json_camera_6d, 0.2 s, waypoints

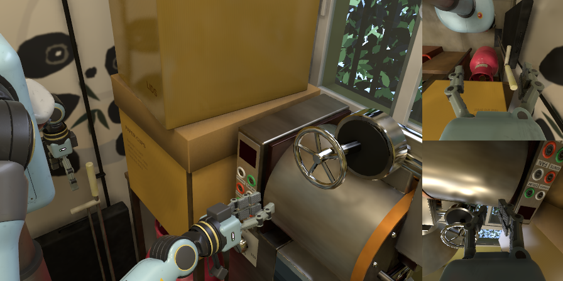R 108 135 834, 75 -28 60, -66 -19 73, 25. L -416 109 1171, 0 83 56, -58 -46 67, 104. Camera 1650, 0 -83 -56
{"right": {"position": [0.108, 0.135, 0.834], "rotation": [0.088, 0.941, 0.328, -0.659, -0.192, 0.727], "gripper": 0.025}, "left": {"position": [-0.416, 0.109, 1.171], "rotation": [-0.813, 0.327, -0.482, -0.582, -0.456, 0.673], "gripper": 0.104}}

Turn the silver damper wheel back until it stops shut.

{"right": {"position": [0.119, 0.093, 0.797], "rotation": [0.121, 0.970, 0.208, -0.648, -0.082, 0.757], "gripper": 0.025}, "left": {"position": [-0.416, 0.109, 1.171], "rotation": [-0.813, 0.327, -0.481, -0.582, -0.457, 0.673], "gripper": 0.104}}
